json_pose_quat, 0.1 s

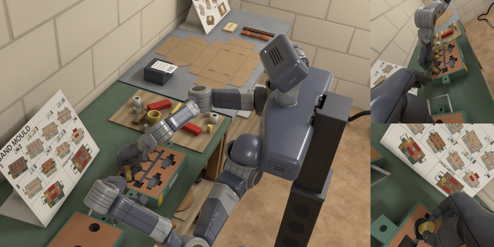R 498 187 942, 0 0 -100, 99 17 0, 8, tips 15 30 124, 15 62 125, 7 45 62, -10 43 56, -22 42 51. L 391 423 1063, 6 -16 -98, -34 92 -17, 96, tips 15 12 123, 21 -106 124, 4 -106 125, -13 -107 122, -28 -104 102. Base. Camera -111 1221 2109, 29 -74 -61, -91 -41 7
{"right": {"position": [0.498, 0.187, 0.942], "rotation": [0.000, -0.646, -0.763, 0.001], "gripper": 0.008, "thumb": [0.015, 0.030, 0.124], "index": [0.015, 0.062, 0.125], "middle": [0.007, 0.045, 0.062], "ring": [-0.010, 0.043, 0.056], "little": [-0.022, 0.042, 0.051]}, "left": {"position": [0.391, 0.423, 1.063], "rotation": [0.013, -0.175, 0.981, -0.086], "gripper": 0.096, "thumb": [0.015, 0.012, 0.123], "index": [0.021, -0.106, 0.124], "middle": [0.004, -0.106, 0.125], "ring": [-0.013, -0.107, 0.122], "little": [-0.028, -0.104, 0.102]}, "base": [0.000, 0.000, 0.000]}

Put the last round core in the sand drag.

{"right": {"position": [0.499, 0.188, 0.938], "rotation": [-0.003, -0.646, -0.763, -0.001], "gripper": 0.000, "thumb": [0.016, 0.043, 0.120], "index": [0.017, 0.049, 0.121], "little": [-0.021, 0.042, 0.051]}}
